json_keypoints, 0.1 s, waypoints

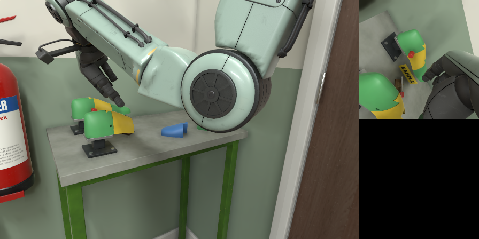R 584 72 155, -2 -51 -86, 100 -3 -1, 82, tips 19 -13 148, 19 125 148, 8 52 90, -13 49 80. Base. Camera -29 262 280, 78 -55 -29, -56 -82 4
{"arm": {"points": [586.3, 132.9, 258.1, 532.7, 73.6, 155.1, 634.8, 70.7, 154.2], "thumb": [19.4, -12.8, 147.5], "index": [19.4, 124.6, 148.2], "middle": [7.5, 52.0, 90.3], "ring": [-13.4, 48.5, 79.6]}, "base": [0.0, 0.0, 0.000]}

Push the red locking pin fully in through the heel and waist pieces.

{"arm": {"points": [601.5, 91.7, 290.4, 557.2, 31.7, 187.1, 643.0, 30.5, 186.6], "thumb": [19.4, -3.0, 148.8], "index": [19.4, 107.5, 149.7], "middle": [7.4, 51.6, 90.4], "ring": [-13.0, 48.1, 79.7]}, "base": [-0.4, 0.0, 0.000]}
